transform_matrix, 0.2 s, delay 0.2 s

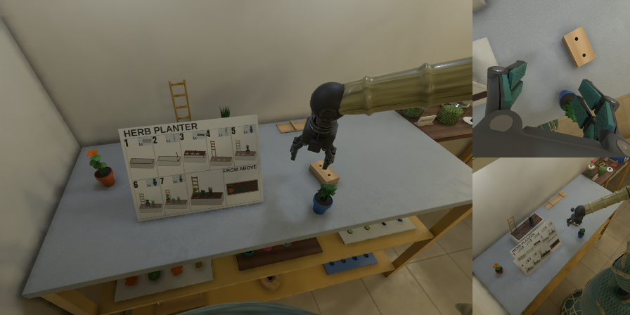R 594 -354 175, 22 -13 -97, -58 -82 -2, 84. Base. Head -12 43. Camera 131 -18 666, 71 -15 -69, -21 -98 0
matrix: 0.787 -0.578 0.217 0.594 -0.563 -0.816 -0.129 -0.354 0.252 -0.021 -0.968 0.175; gripper: 0.084
base: 0.000 0.000 0.000
head: -0.211 0.757

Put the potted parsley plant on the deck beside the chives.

matrix: 0.543 -0.840 0.015 0.519 -0.839 -0.543 -0.020 -0.382 0.025 -0.002 -1.000 0.174
